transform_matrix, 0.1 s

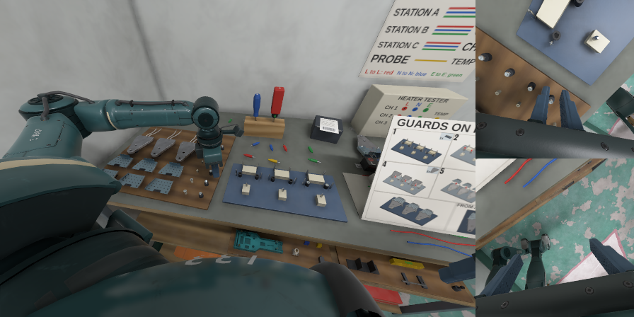R 346 -320 109, 0 0 -100, 0 -100 0, 110. L 375 278 72, 2 -1 -100, -76 -65 -1, 18. Base. Head 29 43. Camera 102 41 460, 64 36 -68, 49 -87 0
right matrix: 1.000 -0.001 0.001 0.346 -0.001 -1.000 0.001 -0.320 0.001 -0.001 -1.000 0.109; gripper: 0.110
left matrix: 0.647 -0.762 0.020 0.375 -0.762 -0.647 -0.005 0.278 0.017 -0.011 -1.000 0.072; gripper: 0.018
base: 0.000 0.000 0.000
head: 0.513 0.751

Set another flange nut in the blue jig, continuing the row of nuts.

right matrix: 1.000 -0.001 0.001 0.346 -0.001 -1.000 0.000 -0.320 0.001 0.000 -1.000 0.109
left matrix: 0.640 -0.768 0.015 0.351 -0.768 -0.640 0.002 0.325 0.008 -0.013 -1.000 0.070
